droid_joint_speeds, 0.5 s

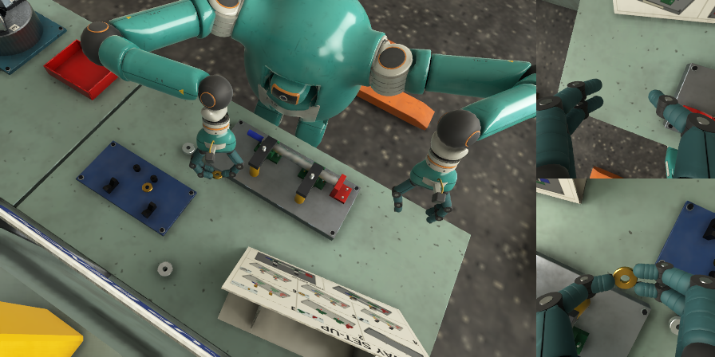R joints 108 62 -64 125 81 -86 161, 471 -81 967, 35 13 -93, 30 -95 -2, 20, tips 0 -20 129, 12 16 130, -12 17 130. L joints 100 117 -56 132 -81 86 -43, 397 395 1035, 32 16 -93, 9 -99 -14, 55, tips 0 37 146, 12 -36 147, -12 -35 146. Torso joints 408. Camera 803 106 1766, -43 -7 -90, -36 93 9

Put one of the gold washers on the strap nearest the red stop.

[0.30, -0.61, 0.05, -0.25, 0.28, -0.13, -0.01, 0.96, 0.000, 0.000, 0.000, 0.000, 0.000, 0.000, 0.000, 0.000, 0.000, 0.00, 0.00, 0.00, 0.00, 0.00, 0.00, 0.00, 0.56, 0.000, 0.000, 0.000, 0.000, 0.000, 0.000, 0.000, 0.000, 0.000, 0.000]
